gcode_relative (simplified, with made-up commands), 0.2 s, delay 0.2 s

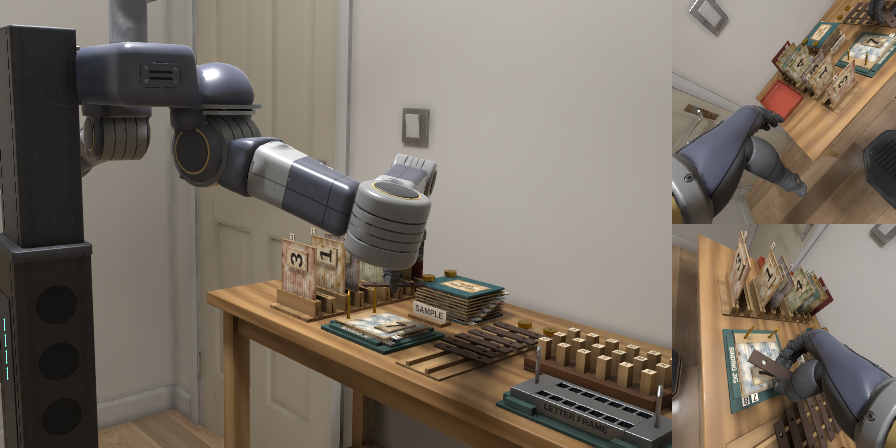R 446 -178 106, 1 2 -100, 58 81 2, 17, tips 15 30 124, 24 62 126, 6 63 125, -10 42 56, -22 42 51. L 307 276 259, -12 0 -99, -96 24 12, 96, tips 15 12 123, 21 -106 124, 4 -106 125, -13 -107 122, -28 -104 102. Base. Camera -396 -1170 443, 57 80 -18, 81 -58 2

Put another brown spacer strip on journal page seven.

T1 G91 G1 X2.6 Y32.5 Z-0.3 A0.0 B-0.1 C11.9 S2.4
